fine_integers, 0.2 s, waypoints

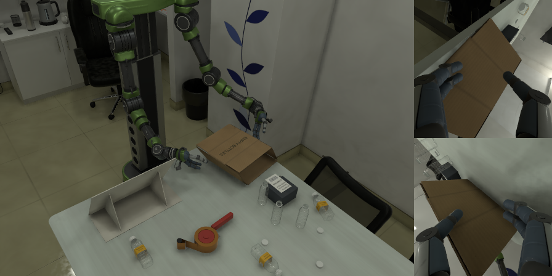R 618 -149 831, 64 62 -45, -61 5 -79, 73, tips 0 -46 146, 12 44 147, -12 44 147. L 673 278 843, 60 -67 -42, 53 -5 85, 72, tips 0 46 145, 12 -44 147, -12 -44 147. Base. Camera 1639 -1123 2131, -56 55 -62, 69 72 2
61791,-14924,83099,-16467,12157,-1990,7250,0,-4556,14578,1152,4397,14685,-1151,4410,14661,67284,27807,84308,17176,10525,2311,7246,0,4559,14548,1151,-4408,14661,-1152,-4386,14677,0,0,0

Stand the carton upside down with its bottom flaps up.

62285,-13701,84273,-17595,9401,-1625,7305,0,-4584,14578,1152,4380,14678,-1152,4461,14660,67309,27843,84307,17189,10544,2299,7271,0,4627,14552,1151,-4382,14661,-1152,-4321,14676,-2,11,-1
